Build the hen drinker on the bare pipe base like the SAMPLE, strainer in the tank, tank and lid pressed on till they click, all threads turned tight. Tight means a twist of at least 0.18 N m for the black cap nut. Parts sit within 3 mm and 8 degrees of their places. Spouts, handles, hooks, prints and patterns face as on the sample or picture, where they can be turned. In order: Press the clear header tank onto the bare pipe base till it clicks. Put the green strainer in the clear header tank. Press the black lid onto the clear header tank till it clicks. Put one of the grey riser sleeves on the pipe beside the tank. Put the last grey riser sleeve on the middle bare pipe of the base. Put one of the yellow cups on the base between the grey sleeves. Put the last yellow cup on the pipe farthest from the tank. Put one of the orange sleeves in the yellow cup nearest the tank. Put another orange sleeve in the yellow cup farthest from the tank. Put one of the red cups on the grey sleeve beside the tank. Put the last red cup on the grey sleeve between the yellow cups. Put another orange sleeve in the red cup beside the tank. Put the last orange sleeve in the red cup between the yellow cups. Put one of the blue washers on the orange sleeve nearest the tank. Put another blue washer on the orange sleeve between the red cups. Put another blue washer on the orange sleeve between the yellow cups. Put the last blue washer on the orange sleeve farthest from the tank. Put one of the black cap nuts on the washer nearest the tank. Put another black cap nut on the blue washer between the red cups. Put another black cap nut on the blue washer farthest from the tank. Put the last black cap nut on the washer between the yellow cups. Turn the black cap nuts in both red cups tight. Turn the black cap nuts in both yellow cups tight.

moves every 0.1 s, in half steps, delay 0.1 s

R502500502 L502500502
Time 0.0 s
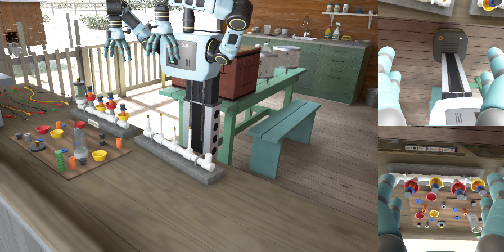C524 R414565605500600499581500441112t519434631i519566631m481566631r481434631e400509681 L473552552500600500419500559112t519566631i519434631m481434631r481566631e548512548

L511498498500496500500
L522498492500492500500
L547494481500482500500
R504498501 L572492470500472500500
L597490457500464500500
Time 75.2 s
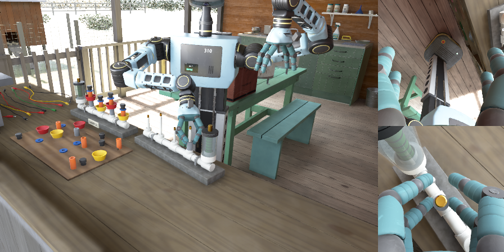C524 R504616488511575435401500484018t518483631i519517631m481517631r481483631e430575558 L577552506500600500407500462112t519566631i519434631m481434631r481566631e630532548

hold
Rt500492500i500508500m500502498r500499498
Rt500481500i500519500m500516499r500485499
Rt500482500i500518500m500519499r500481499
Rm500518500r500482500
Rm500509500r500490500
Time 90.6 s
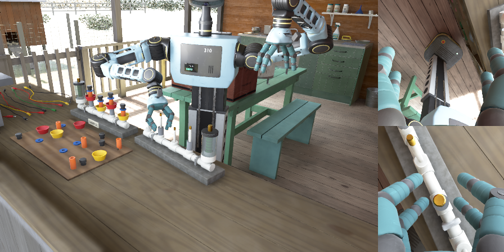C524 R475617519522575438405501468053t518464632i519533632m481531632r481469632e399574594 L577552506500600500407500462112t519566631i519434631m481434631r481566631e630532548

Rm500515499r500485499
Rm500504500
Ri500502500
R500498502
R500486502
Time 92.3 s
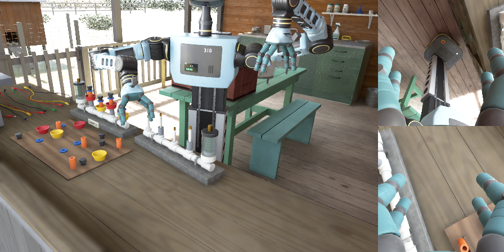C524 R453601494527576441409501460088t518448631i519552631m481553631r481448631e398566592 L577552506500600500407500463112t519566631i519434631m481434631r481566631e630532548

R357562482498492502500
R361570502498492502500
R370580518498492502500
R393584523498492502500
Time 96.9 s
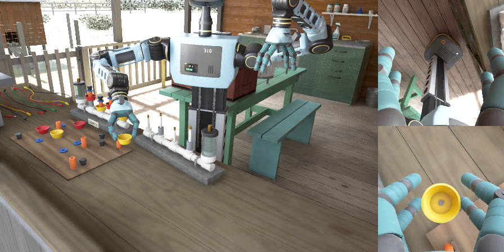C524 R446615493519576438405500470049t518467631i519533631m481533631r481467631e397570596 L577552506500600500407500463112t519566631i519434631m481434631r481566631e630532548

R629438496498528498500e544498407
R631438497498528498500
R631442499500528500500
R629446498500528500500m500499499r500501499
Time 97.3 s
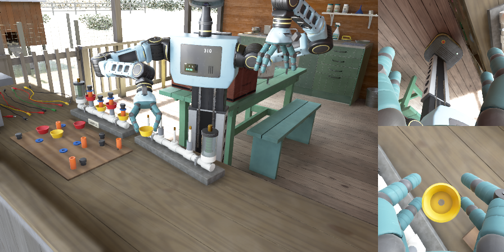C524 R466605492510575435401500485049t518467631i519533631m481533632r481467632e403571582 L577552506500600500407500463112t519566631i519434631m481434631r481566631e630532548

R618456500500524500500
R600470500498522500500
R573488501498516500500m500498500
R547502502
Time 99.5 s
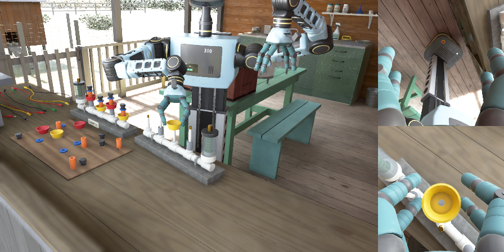C524 R489600492499575434400500502049t518467631i519533631m481533630r481467631e421570562 L577552506500600500407500463112t519566631i519434631m481434631r481566631e630533548

R499502543
R500504551r500501500
R500506549
R500506541
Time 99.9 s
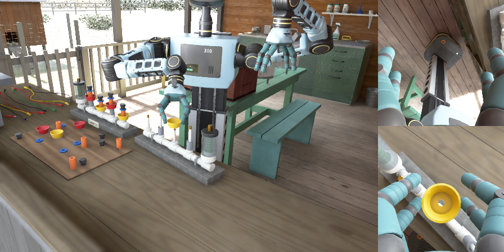C524 R489600499499575434400500502049t518467631i519533631m481533631r481467631e419571564 L577552506500600500407500463112t519566631i519434631m481434631r481566631e630533548

R500508531m500498501
R499512522
R500514512
R500518508
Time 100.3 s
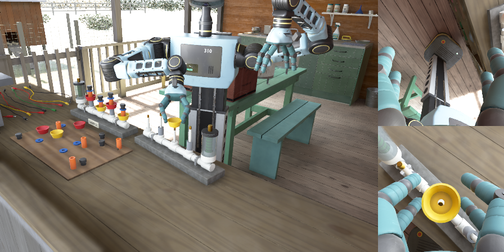C524 R489602503499575434400500502049t518467631i519533631m481533632r481467631e418572565 L577552506500600500407500462112t519566631i519434631m481434631r481566631e630533548

R499520504
R499524504
R497532504
R497542504
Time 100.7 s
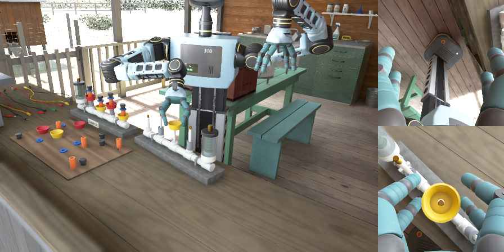C524 R489605503499575434400500502049t518467631i519533631m481533632r481467631e418573565 L577552506500600500407500463112t519566631i519434631m481434631r481566631e630533548

R497554504m500499499
R499556504
R499550504
R500538502
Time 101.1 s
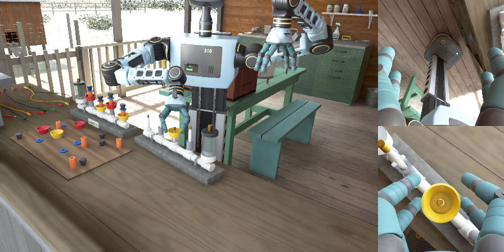C524 R489614503499575434400500502049t518467631i519533631m481533631r481467631e418576567 L577552506500600500407500463112t519566631i519434631m481434631r481566631e630533548

R500528502
R500520502
R499514504
hold
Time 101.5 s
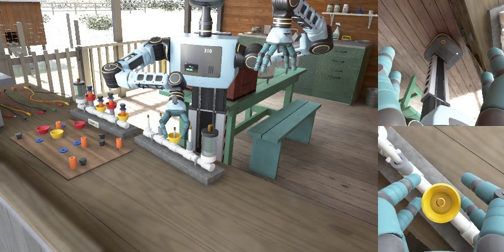C524 R489618503499575434400500502049t518467631i519533631m481533631r481467631e418578567 L577552506500600500407500463112t519566631i519434631m481434631r481566631e630533548

hold
hold
hold
Rt500488500i500512500m500511500r500489500
Rt500480499i500519500m500522499r500478499
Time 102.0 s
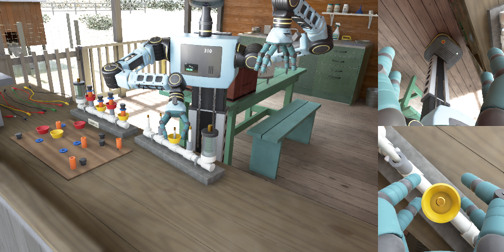C524 R489619503499575434400500502050t518467631i519533631m481533631r481467631e418579568 L577552506500600500407500463112t519566631i519434631m481434631r481566631e630533548

Rt500483499r500479499
Ri500511500m500512500r500488500
Rt500497500
Rm500500501r500500501
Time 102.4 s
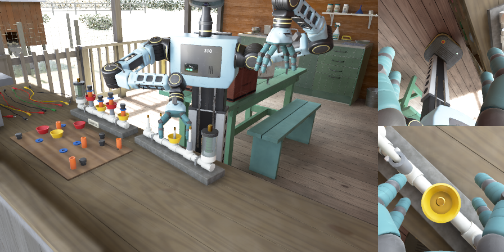C524 R489619503499575434400500502086t518449631i519551631m481553631r481447631e418579568 L577552506500600500407500463112t519566631i519434631m481434631r481566631e630533548

R498492502r500501500
R498478502m500499500
R490454498500502500500
R479430492500508500500
R453420480500518500500
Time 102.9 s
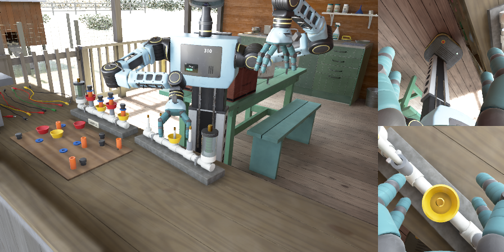C524 R489616503499575434400500502088t518448631i519552631m481552631r481448631e418578567 L577552506500600500407500462112t519566631i519434631m481434631r481566631e630533548

R421424467500532500500
R390444459500544500500
R370466457500554500500
R359488462500560500500
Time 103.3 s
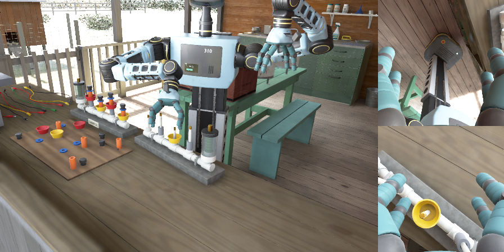C524 R479605498490576435401500516088t518448631i519552631m481552631r481448631e415572568 L577552506500600500407500462112t519566631i519434631m481434631r481566631e630533548

R351502469500562502500
R349512479498564502500
R348516487500566502500
R347520497500566502500
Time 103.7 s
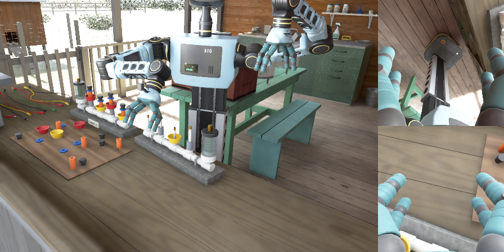C524 R453604492467576444414500550087t518448631i519552631m481552631r481448631e411571572 L577552506500600500407500462112t519566631i519434631m481434631r481566631e630533548

R348520505500566502500
R348522515500566502500
R350522524500566502500
R352522534500566502500
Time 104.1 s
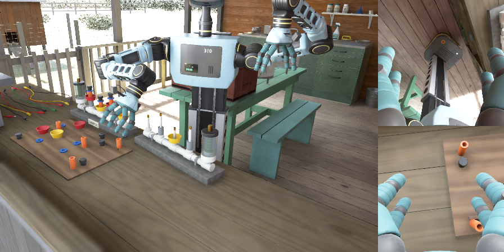C524 R428608492450576459437500578087t518448631i519552631m481552631r481448631e408571576 L577552506500600500407500462112t519566631i519434631m481434631r481566631e630533548

R354522543500566502500e483494521
R356522552500568502500e481486525
R361522561500568502500
R365520568500568502500
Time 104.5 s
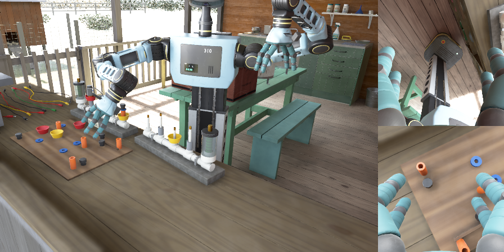C524 R405611499438576480469500595087t518448631i519552631m481552631r481448631e405570580 L577552506500600500407500463112t519566631i519434631m481434631r481566631e630532548

R368520577500568502500
R374520584500568500500
R379522591500568500500
R386522597500568500500
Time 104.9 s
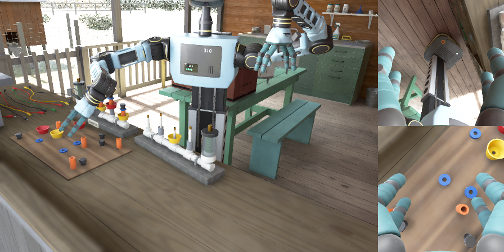C524 R386614509435576500501500600087t518448631i519552631m481552631r481448631e403570583 L577552506500600500407500462112t519566631i519434631m481434631r481566631e630533548

R391522602500570502500
R397524609502570502500
R405528615502570502500
R416532611502566502500
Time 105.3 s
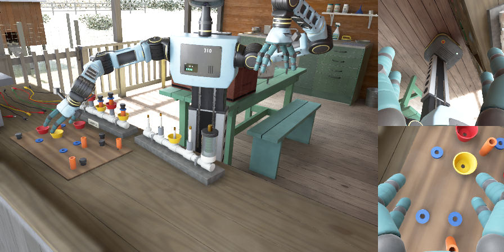C524 R368618524440576525538500593087t518448631i519552631m481552631r481448631e400570588 L577552506500600500407500462112t519566631i519434631m481434631r481566631e630533548

R432534598500558500500
R452534576500546500500
R469532551500530500500
R484524529500518502500
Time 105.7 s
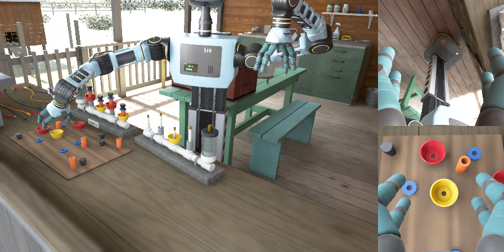C524 R356624541451576543566500575087t518448631i519552631m481552631r481448631e399572591 L577552506500600500407500462112t519566631i519434631m481434631r481566631e630532548

hold
hold
R501500504
R502498502500500500500
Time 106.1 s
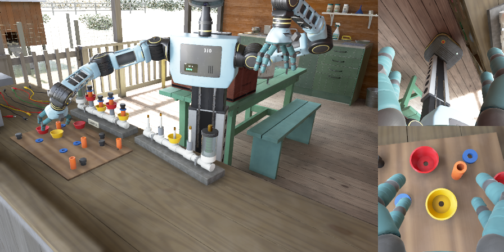C524 R354627544455576547572500569087t518448631i519552631m481552631r481448631e399573592 L577552506500600500407500462112t519566631i519434631m481434631r481566631e630532548

hold
hold
R502520500t500512500i500488500m500488500r500512500
R502538500
R504546501t500512500i500489500m500488500r500511500
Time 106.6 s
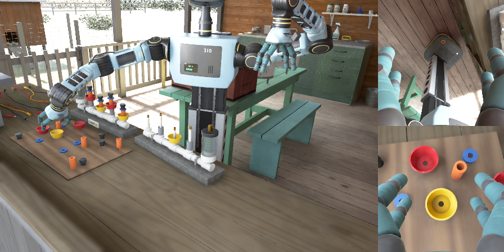C524 R354628544455576547572500569077t518454631i519547631m481547631r481453631e399573591 L577552506500600500407500463112t519566631i519434631m481434631r481566631e630532548

R504540501t500511500i500489500m500488500r500511500
R502526502t500503500i500496500m500496500r500504500
Rt500507499i500490499m500490499r500510499
R502504502t500501500i500499500m500499500r500501500
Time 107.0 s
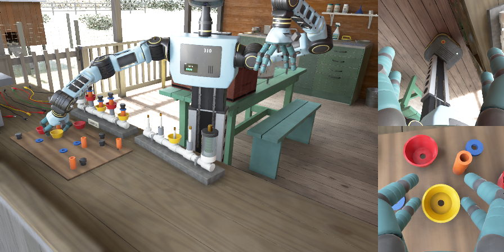C524 R354635544455576547572500569056t518464631i519537631m481536631r481463631e401575590 L577552506500600500407500463112t519566631i519434631m481434631r481566631e630532548

Rt500506499i500493499m500492499r500507499
Rt500509499i500487498m500487498r500513498
R502498502t500500501i500499500m500499500r500501500
R502490502t500497501
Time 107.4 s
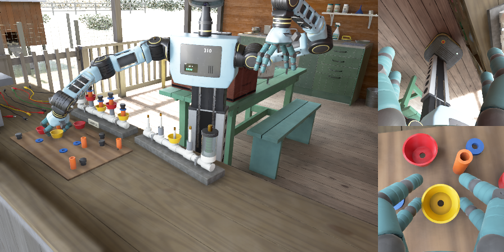C524 R354635544455576547572500569038t518472630i519527630m481532631r481467631e401576590 L577552506500600500407500462112t519566631i519434631m481434631r481566631e630532548

R502482502m500501500
R502470502r500501500
R502462500
R500462500r500502500
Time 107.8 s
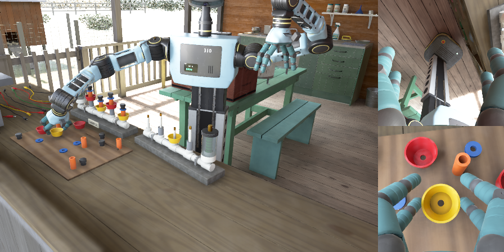C524 R354632544455576547572500569048t518467631i519532631m481534631r481466631e400575591 L577552506500600500407500462112t519566631i519434631m481434631r481566631e630532548

R500470502
R500480502
hold
hold
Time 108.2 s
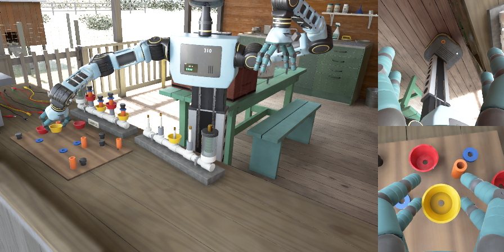C524 R354628544455576547572500569049t518467631i519532631m481534631r481467631e399573591 L577552506500600500407500462112t519566631i519434631m481434631r481566631e630532548

R502498502m500498500
Rr500502500
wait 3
R502498502
R504498501
Rm500498500
hold
Rm500497500
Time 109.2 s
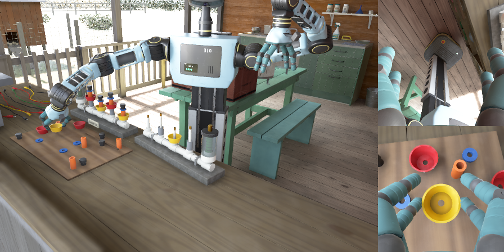C524 R354628544455576547572500569049t518467631i519532631m481534631r481467631e399573591 L577552506500600500407500462112t519566631i519434631m481434631r481566631e630532548

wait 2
R506496499500494500500
R511494496500488500500
R522488490500476500500
R530484484500466500500
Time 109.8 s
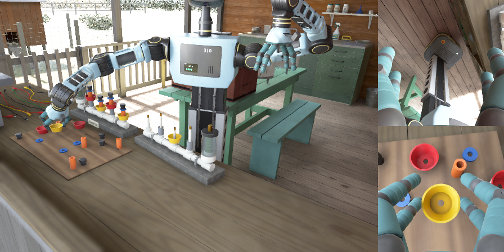C524 R355627543453576546570500571049t518467631i519532631m481533631r481467631e399573592 L577552506500600500407500463112t519566631i519434631m481434631r481566631e630532548

R539480480500456500500
R544480474500452500500
R549480471500448500500r500503500
R551480472500448498500
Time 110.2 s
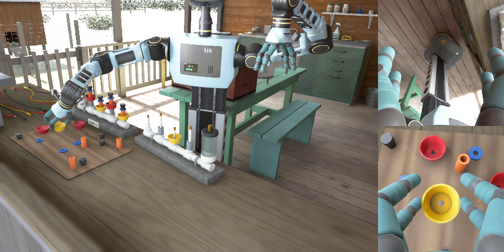C524 R360625540444575535554500584049t518467631i519532631m481533631r481467631e397571597 L577552506500600500407500463112t519566631i519434631m481434631r481566631e630532548

R553480472500448498500
R553480472500448498500m500497500
R553480472500448500500
R555480473500448500500
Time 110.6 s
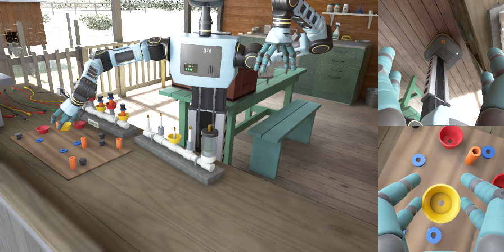C524 R368622535437576518527500596049t518467631i519532631m481533631r481467631e396570601 L577552506500600500407500462112t519566631i519434631m481434631r481566631e630532548

R554480475500448500500
R556482475500446498500r500502499
R556482477500446498500
R556482477500446498500
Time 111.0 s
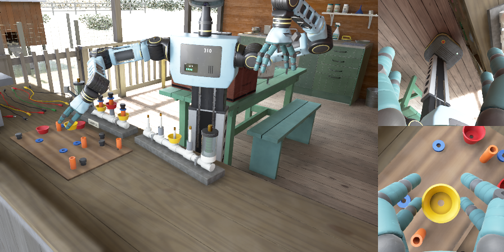C524 R377619530434575499499500600049t518467631i519532631m481533631r481467631e395568604 L577552506500600500407500462112t519566631i519434631m481434631r481566631e630532548

R557482479498448500500
R557482479498448500500r500503500
R559484482498448500500
R559484482500446500500
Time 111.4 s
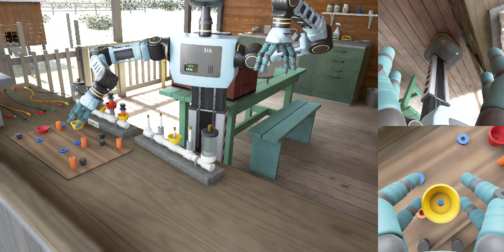C524 R386616526437575480470500595049t518467631i519532631m481533631r481467631e394567608 L577552506500600500407500463112t519566631i519434631m481434631r481566631e630532548

R561484484500446498500
R560484486500446498500
R562484488500448498500
R562484488498448500500m500497499
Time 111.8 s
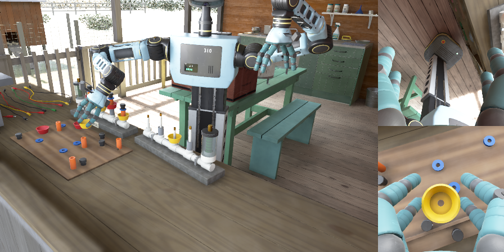C524 R397613522447576461441500580049t518467631i519532631m481533631r481467631e393565613 L577552506500600500407500462112t519566631i519434631m481434631r481566631e630532548

R563484491498446500500
R563484491500446500500
R563484493500446498500
R562484495500446498500
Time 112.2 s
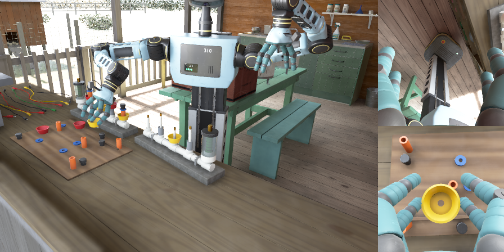C524 R406611520459575449422500563049t518467631i519532631m481533631r481467631e393564616 L577552506500600500407500463112t519566631i519434631m481434631r481566631e630532548

R562484495498446498500
R564484497498448500500
R564484499498448500500
R565484501500446500500
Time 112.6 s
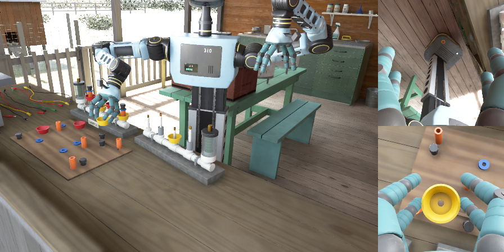C524 R416609519475576439407500538049t518467631i519532631m481533631r481467631e393562620 L577552506500600500407500463112t519566631i519434631m481434631r481566631e630532548

R563484503500446498500m500498500
R565484503500446498500r500504500
R562484505498446498500
R564484507498446500500
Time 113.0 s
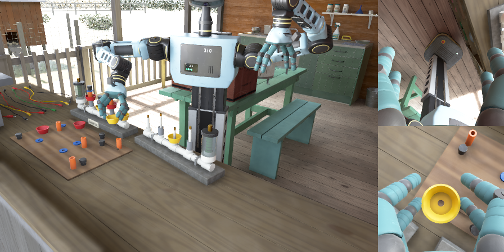C524 R427606519494576435400500509049t518467631i519532631m481533631r481467631e393561622 L577552506500600500407500463112t519566631i519434631m481434631r481566631e630532548

R563484509498446500500r500503500
R563484511500448500500m500497500
R563484513500448498500
R563484513500446498500
